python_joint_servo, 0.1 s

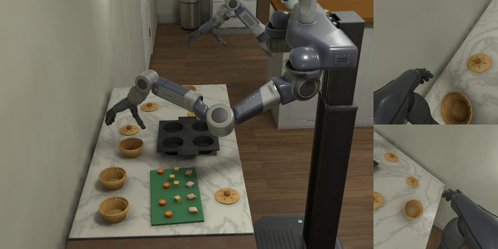R joints 90 69 -45 110 75 -102 6, 376 -430 244, -1 1 -100, 100 -3 -1, 96, tips 15 -36 106, 21 130 107, 4 130 108, -13 131 105, -31 125 84. L joints 13 74 -55 50 52 -68 4, 703 84 133, 0 0 -100, -92 40 1, 96, tips 15 23 118, 21 -116 118, 4 -116 119, -13 -117 115, -28 -110 98. Torso joints 589. Base. Camera 437 1659 1021, 2 -87 -49, -100 -1 -3
right.servo_j([1.568, 1.203, -0.785, 1.918, 1.313, -1.775, 0.108])
right.gripper.move(0.096)
right.move_thumb(0.015, -0.036, 0.106)
right.move_index(0.021, 0.130, 0.107)
right.move_middle(0.004, 0.130, 0.108)
right.move_ring(-0.013, 0.131, 0.105)
right.move_little(-0.031, 0.125, 0.084)
left.servo_j([0.227, 1.293, -0.956, 0.873, 0.906, -1.180, 0.062])
left.gripper.move(0.096)
left.move_thumb(0.015, 0.023, 0.118)
left.move_index(0.021, -0.116, 0.118)
left.move_middle(0.004, -0.116, 0.119)
left.move_ring(-0.013, -0.117, 0.115)
left.move_little(-0.028, -0.110, 0.098)
torso.move(0.589)
base.move(0.000, 0.000, 0.000)

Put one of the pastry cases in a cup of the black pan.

right.servo_j([1.489, 1.170, -0.888, 1.897, 1.183, -1.678, 0.164])
right.move_thumb(0.015, -0.037, 0.106)
right.move_little(-0.030, 0.125, 0.083)
left.servo_j([0.228, 1.292, -0.956, 0.875, 0.906, -1.181, 0.064])
left.move_thumb(0.015, 0.022, 0.119)
left.move_index(0.021, -0.117, 0.118)
left.move_middle(0.004, -0.115, 0.119)
left.move_ring(-0.013, -0.114, 0.118)
left.move_little(-0.028, -0.111, 0.097)
